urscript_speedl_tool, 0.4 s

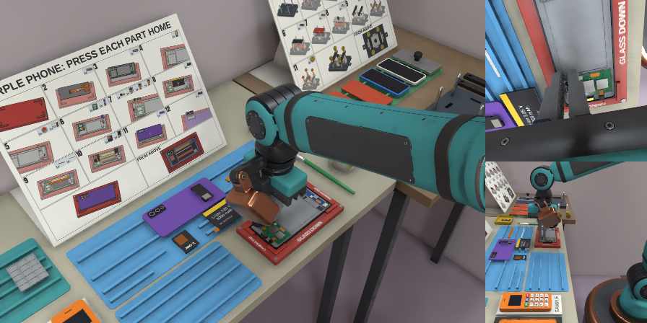R 56 677 597, 0 100 0, 68 0 -73, 7. Camera 702, 0 68 73, 100 0 0

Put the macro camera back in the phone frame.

speedl(in_tool([0.001, 0.001, 0.002, 0.00, 0.00, 0.00]), a=5)
rq_move(224)
